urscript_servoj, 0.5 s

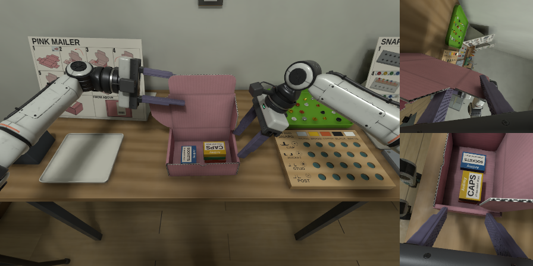R joints 62 37 -64 84 85 -81 -50, 517 -127 881, -1 39 -92, 100 2 0, 80. L joints 57 30 -48 60 129 -70 34, 590 51 1026, 5 -98 -21, 43 -17 89, 58. Torso joints 382. Base. Head 0 49. Camera 146 0 1349, 66 0 -75, 0 -100 0
servoj([1.0870, 0.6385, -1.1099, 1.4720, 1.4785, -1.4203, -0.8760]) # right
rq_move(96) # right
servoj([0.9928, 0.5189, -0.8350, 1.0535, 2.2550, -1.2277, 0.6008]) # left
rq_move(140) # left
set_torso([0.382])
set_base([0.000, 0.000, 0.0000])
set_head([0.0007, 0.8515])

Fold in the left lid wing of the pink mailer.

servoj([1.0755, 0.6302, -1.1267, 1.4628, 1.4545, -1.4084, -0.8762]) # right
servoj([0.8975, 0.5286, -0.7351, 1.1554, 2.1653, -1.2218, 0.0962]) # left
set_base([0.000, 0.000, 0.0001])
